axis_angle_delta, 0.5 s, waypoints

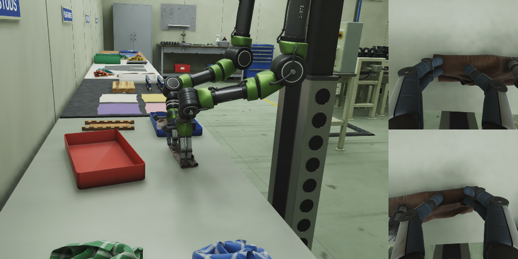R 420 -60 853, 0 0 -100, -1 -100 0, 40, tips 0 -29 146, 12 28 147, -12 28 147. L 403 80 853, 0 0 -100, 0 -100 0, 40, tips 0 29 146, 12 -28 147, -12 -28 147. Base. Camera 637 1257 1316, -22 -93 -29, -98 21 4

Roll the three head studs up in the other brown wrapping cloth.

right position: -2.9 -0.1 0.0; rotation: 0.97 0.23 -0.05 0.2; gripper: 4.0; thumb: 0.0 0.0 0.0; index: 0.0 0.0 0.0; middle: 0.0 0.0 0.0
left position: -2.8 0.0 -0.1; rotation: -0.29 0.40 -0.87 0.1; gripper: 4.0; thumb: 0.0 0.0 -0.1; index: 0.0 0.0 0.0; middle: 0.0 0.0 0.0
base: -0.1 0.0 0.0
